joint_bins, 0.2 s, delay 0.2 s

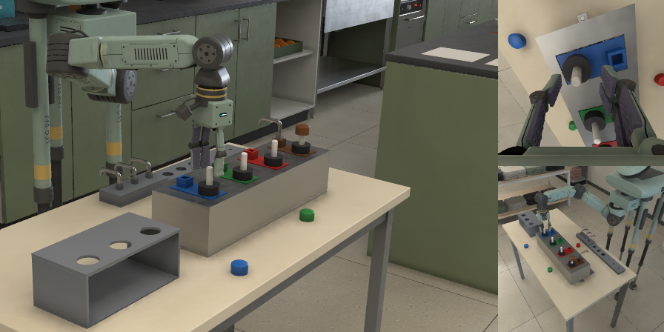R joints 70 111 -85 83 -69 97 122, 728 -239 179, 0 0 -100, -96 30 0, 54. Torso joints 597. Base. Camera 1715 -1606 753, -51 79 -32, 83 56 5

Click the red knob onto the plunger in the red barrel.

148 130 140 166 135 122 140 115 128 128 128 128
